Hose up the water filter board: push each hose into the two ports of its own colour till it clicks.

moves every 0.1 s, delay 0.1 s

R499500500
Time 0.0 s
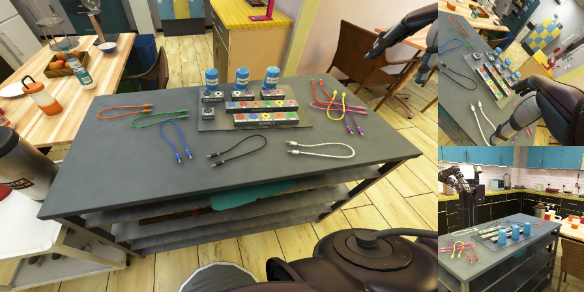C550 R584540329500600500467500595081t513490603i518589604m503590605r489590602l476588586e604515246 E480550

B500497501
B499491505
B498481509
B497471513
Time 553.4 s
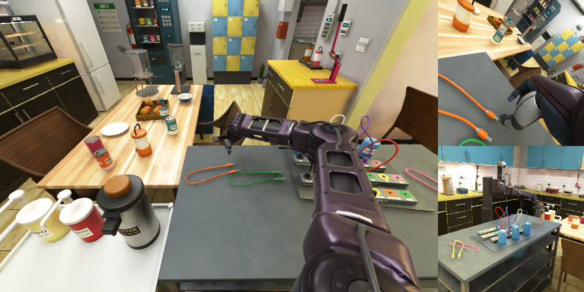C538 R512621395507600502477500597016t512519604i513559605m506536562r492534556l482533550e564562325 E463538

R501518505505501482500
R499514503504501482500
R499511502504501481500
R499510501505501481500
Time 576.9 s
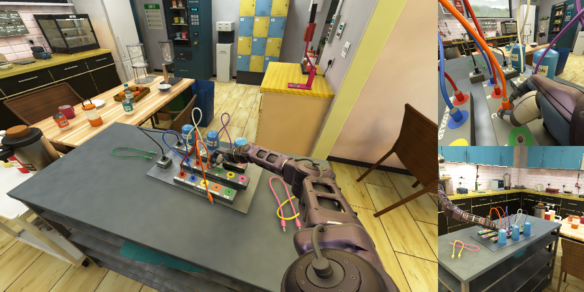C538 R492637389432570479466496594009t518524604i512556605m506536557r492535550l482534545e560587320 E463538

R498486498498499497500t496499500m500500502r500500503l500500503
R498487498498499497500m500500502r500500502l500500501
R499491499r500500502l500500501
Rm499500502l500500501
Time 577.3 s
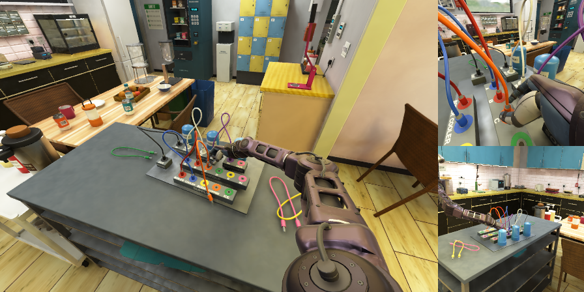C538 R492632389435572476465500594010t513523605i512556605m506535560r492534554l482533548e561583322 E463538

hold
Rt500505500i501495500m500501502r500500501l501499502
hold
Rt500505500i501495500
Rt500505500i500495500
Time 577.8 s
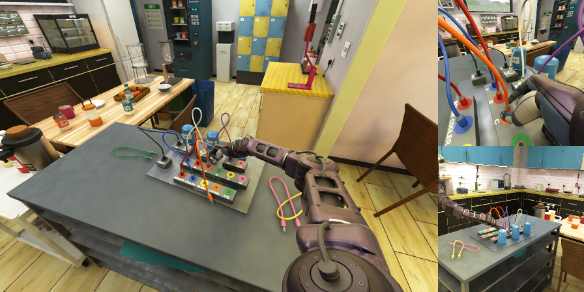C538 R492632389435572476465500594006t513526605i513553605m506536562r492534555l482533550e561582322 E463538

Rt500505500i500495500
Rt500505500i501495500
Ri500499500
Rt500508497i501491497r500500499l500501499
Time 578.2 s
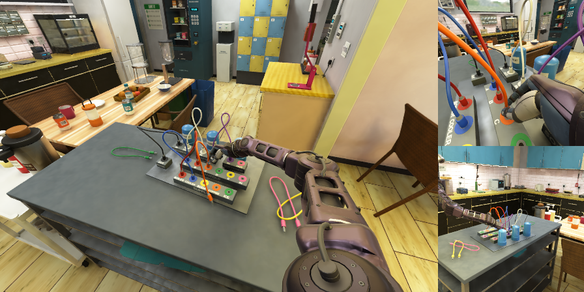C538 R492632389435572476465500594000t513530605i513549606m506536562r492534556l482532550e561582322 E463538

Rt501518493i503481492m500500498r500500497l500500498
Rt503524489i505475488m500500497
R500500498l501500498
R500502498t502523490i504477489m500500497r500500498l501500498
R500505498m500500497r500500498
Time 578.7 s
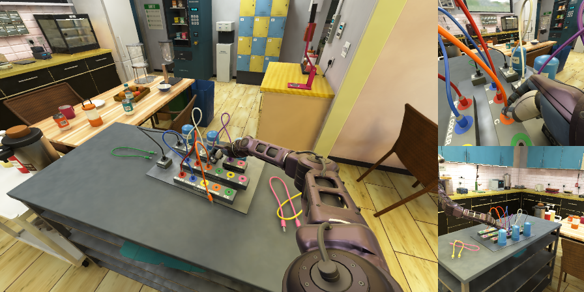C538 R492632389435572476465500594000t513532605i514547605m506536560r492534553l482533548e561582322 E463538

R500508497r500500498l500500498
R500510497m500500497r500500498l500500498
R500513497
R499514496m500500497r500500498l500500498
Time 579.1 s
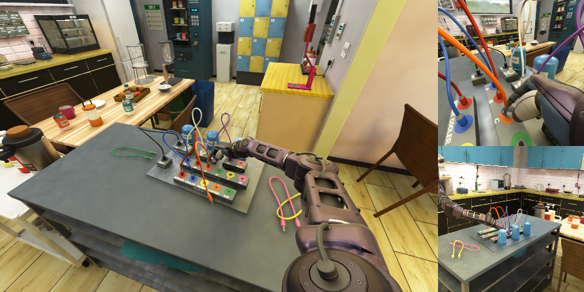C538 R492632389434572477466499594000t513531605i514547606m506536556r492534551l482533546e561583322 E463538

R499514495
R499514495
R498514495m500501499r500501498l500501499
R497514496e497501501
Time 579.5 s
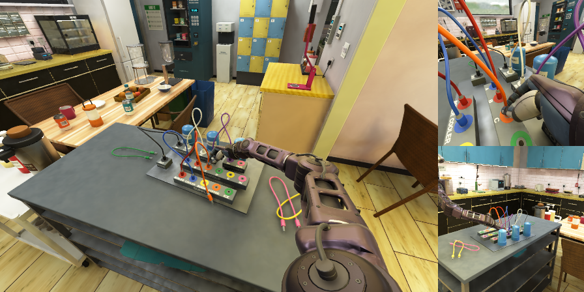C538 R492633389433571477466498594000t514532605i514547606m506536554r492534549l482533544e561584322 E463538

R497514498
R499514499
R500513498
R502510496r499501499l500501499
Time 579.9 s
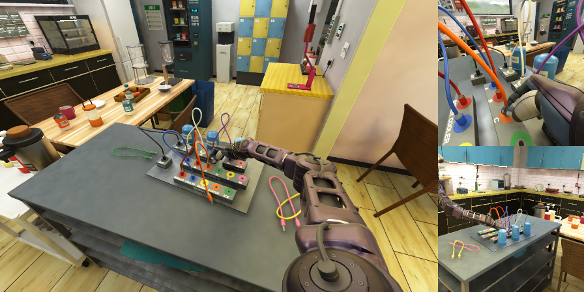C538 R492633390434571477466499594000t514532605i514547606m506537553r492535548l482534543e560584323 E463538

R501510495
R499510495
hold
hold
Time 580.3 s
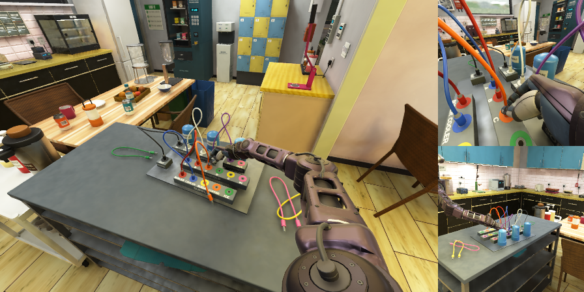C538 R493633389434571477466499594000t515532604i514547606m506537553r491535547l482535543e561583322 E463538

R499502497
R499496499
R499495499
hold
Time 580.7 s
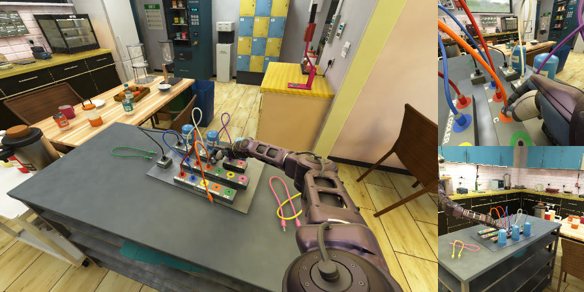C538 R492633389435572476465500594000t514532605i513547606m506537553r491535547l482535543e561582322 E463538

hold
hold
hold
hold
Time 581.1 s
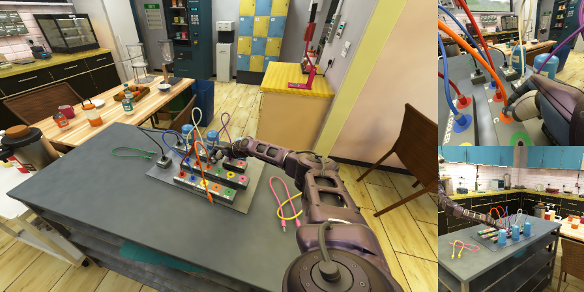C538 R492633389435572476465500594000t513533604i513547606m506537553r491535547l482535543e561582322 E463538

R500495498
hold
hold
Rr500501500
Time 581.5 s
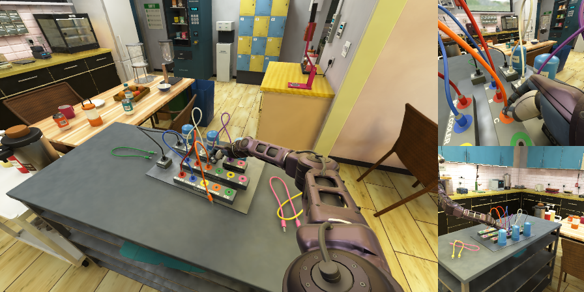C538 R492632388435572476465500594000t512532604i513547606m506537553r491536547l482535543e561582321 E463538

Rt502515494i503484493m500500502r500500501l500500501
Rt501501498i501498498m500500504r500499503l500499503
Rt500490500i499509499m499500506r500498507l501498506
Rt501489500i499510499r500499505l501499504
Rt501489501i499512500
Rt500495500i499505500m500500502r500500502l500500501
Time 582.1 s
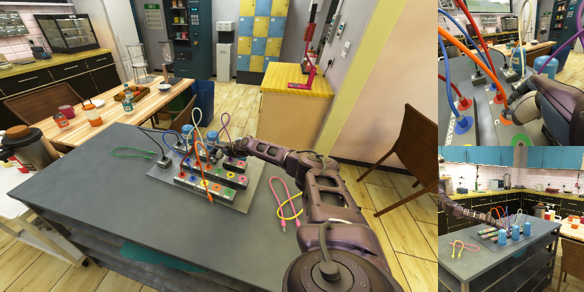C538 R492631389435572476465500594007t512526604i513553605m505537559r491534552l482533547e561582322 E463538

Rt500499500m500500502l500499502
R500499499t500498500i500501501r500500502
R504495499m500500502l500500501
R510489499r500500501l500500501
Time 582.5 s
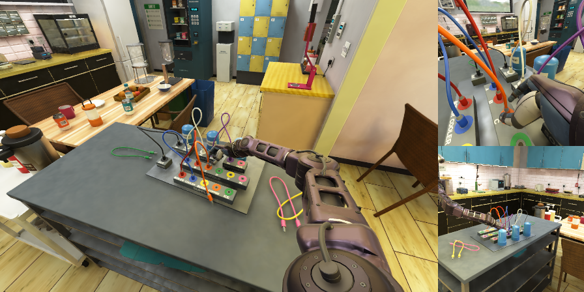C538 R492631389435572476465500594014t513521604i512559605m505537561r491534554l482532549e561582322 E463538

R518480496500497498500
R525472491499494495500
R527470483499490492500
R526472473499487489500
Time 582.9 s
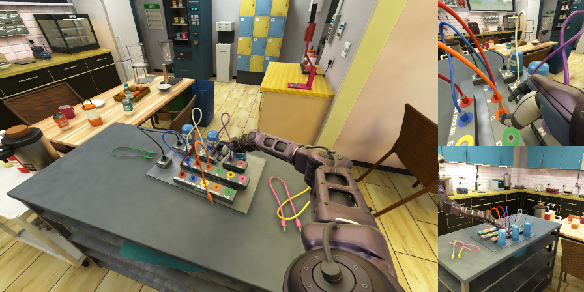C538 R501623386440575472460503592017t513519604i513560606m505537562r491534555l482532550e570574320 E463538

R521479464499485488500
R517485457500485488500
R512490453501485488500
R509492453501485488500
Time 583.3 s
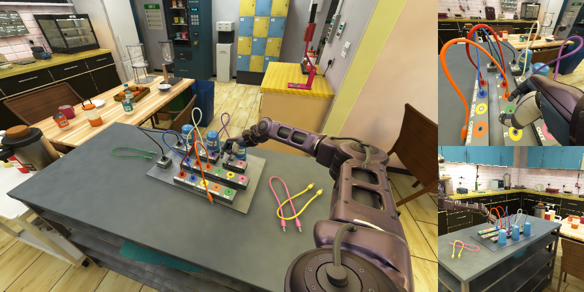C538 R510615371460583462444511582017t513519604i513560606m505537562r491534555l482532550e580566314 E463538

R506495458501487490500
R504497467501490492500
R502499481500494495500
hold
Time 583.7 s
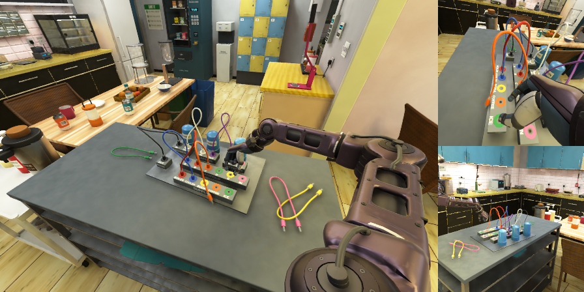C538 R513613356477588458434517573017t513519604i513560606m505537562r491534555l482532550e585562310 E463538

hold
hold
hold
hold
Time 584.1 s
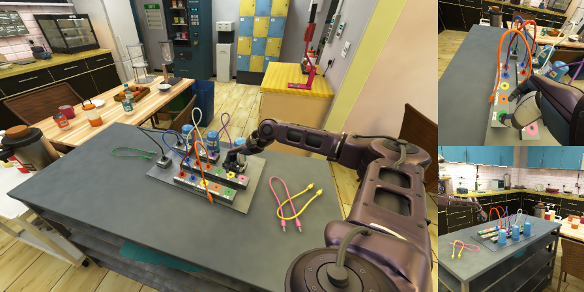C538 R514613355480588458432519571017t513519604i513560606m505537562r491534555l482532550e585562310 E463538

R499501499
R499502499
hold
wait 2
R497498493
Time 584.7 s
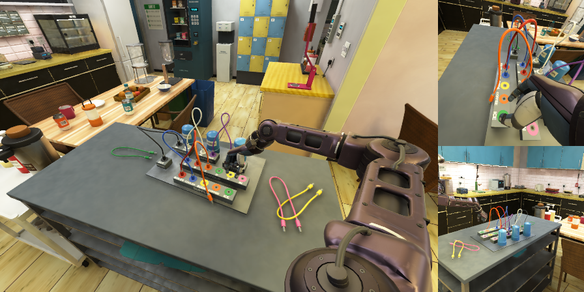C538 R514614355480588457432519571017t513519604i513560606m505537562r491534555l482532550e585562310 E463538

R494497485
R491495474499500500500
R488493464498499500500
R486492457495498501500
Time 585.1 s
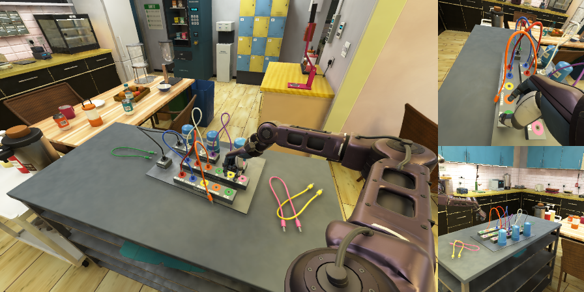C538 R511613349480588457432519571017t513519604i513560606m505537562r491534555l482532550e587561308 E463538

R485492454491496502500
R485492454489495502500
R485492454488495502500
R485492453488496502500
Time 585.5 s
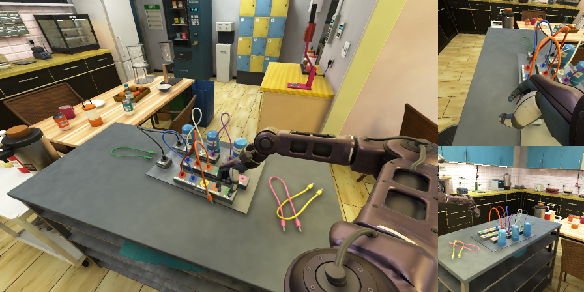C538 R505609328480582446428526564017t513519604i513560606m505537562r491534555l482532550e589558306 E463538

R485493455489496502500
R486494461490496502500
R489495470492496502500
R494497484495498501500
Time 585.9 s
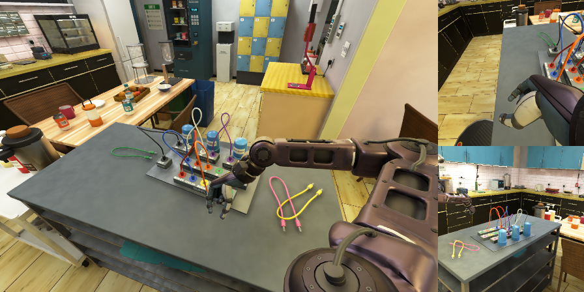C538 R500606312481573434424532557017t513519604i513560606m505537562r491534555l482532550e589559306 E463538

R497499494
hold
hold
hold
hold
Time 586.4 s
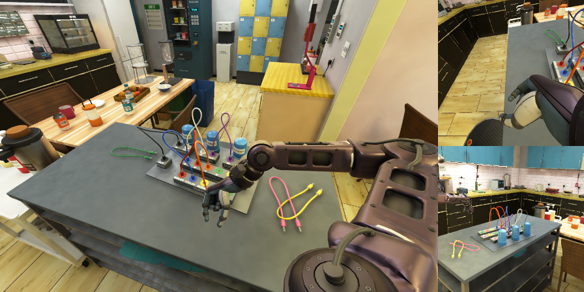C538 R498605308482570431423534554017t513519604i513560606m505537562r491534555l482532550e588559307 E463538

hold
R499500500
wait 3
B502502499
B506509497
B512520493
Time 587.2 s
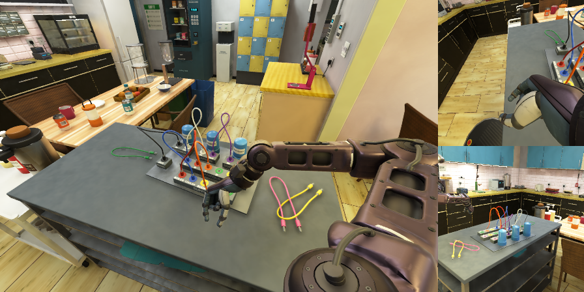C538 R498605308482570431423534554017t513519604i513560606m505537562r491534555l482532550e588559307 E463538

B518530490
B524538487
B529545485
B532550483
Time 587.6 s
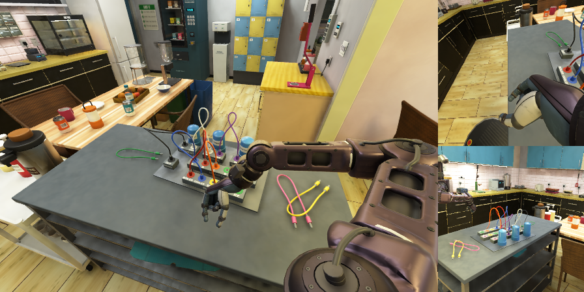C538 R498605307482570431423534554017t513519604i513560606m505537562r491534555l482532550e588559307 E463538

B535553482
B535554481
B534553481
B533551482
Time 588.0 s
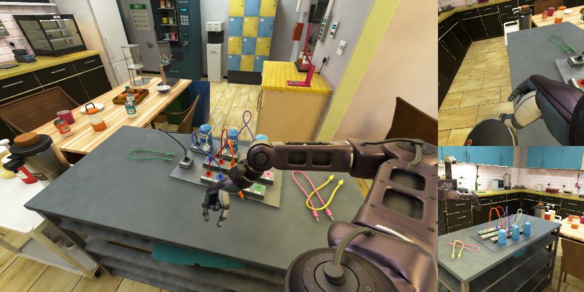C538 R498605308482570431423534554017t513519604i513560606m505537562r491534555l482532550e589559307 E463538

B530546484
R500500500 B525539487
B520532489
B514523492
